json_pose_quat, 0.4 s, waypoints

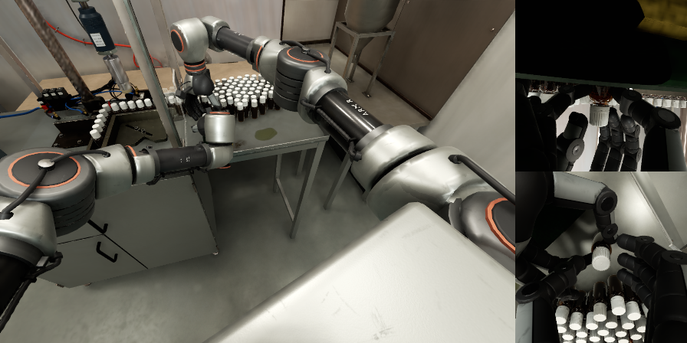R 746 -199 943, 0 0 -100, 79 62 0, 37, tips 0 -28 145, 23 26 146, 0 27 146, -23 26 146. L 740 -197 907, 84 -9 -53, 9 100 -2, 21, tips 0 20 144, 23 -78 145, 0 -18 145, -23 -80 144. Camera 117 -39 1368, 56 -33 -76, -50 -86 0
{"right": {"position": [0.746, -0.199, 0.943], "rotation": [0.000, -0.438, -0.899, 0.000], "gripper": 0.037, "thumb": [0.000, -0.028, 0.145], "index": [0.023, 0.026, 0.146], "middle": [0.000, 0.027, 0.146], "ring": [-0.023, 0.026, 0.146]}, "left": {"position": [0.740, -0.197, 0.907], "rotation": [0.484, 0.035, 0.874, -0.031], "gripper": 0.021, "thumb": [0.000, 0.020, 0.144], "index": [0.023, -0.078, 0.145], "middle": [0.000, -0.018, 0.145], "ring": [-0.023, -0.080, 0.144]}}

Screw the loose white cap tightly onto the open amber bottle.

{"right": {"position": [0.746, -0.199, 0.945], "rotation": [0.000, -0.414, -0.910, 0.000], "thumb": [0.000, -0.029, 0.145]}, "left": {"gripper": 0.006, "thumb": [0.000, -0.009, 0.128], "middle": [0.000, 0.025, 0.119], "ring": [-0.023, -0.078, 0.145]}}
